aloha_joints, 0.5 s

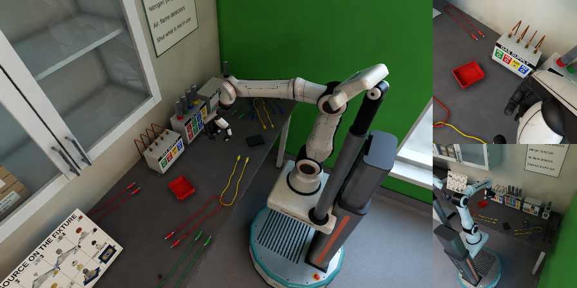R joints -4 -9 112 -10 70 -19, 486 101 1113, -35 15 -92, 93 8 -35, 25, tips 23 31 159, 24 92 157, 9 62 106, -14 57 94, -30 55 85. Torso joints 508. Base. Camera -9 833 2049, 39 -55 -73, -86 -51 -7
[-0.076, -0.151, 1.954, -0.169, 1.229, -0.327, 0.18, 0.023, 0.031, 0.159, 0.024, 0.092, 0.157, 0.009, 0.062, 0.106, -0.014, 0.057, 0.094, -0.030, 0.055, 0.085, 0.508, 0.000, 0.000, 0.000]

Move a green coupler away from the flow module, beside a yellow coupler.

[0.251, 0.033, 1.926, 0.141, 1.055, -0.640, 0.09, 0.024, 0.042, 0.155, 0.024, 0.089, 0.157, 0.009, 0.062, 0.106, -0.014, 0.057, 0.094, -0.030, 0.055, 0.084, 0.508, 0.000, 0.000, 0.000]
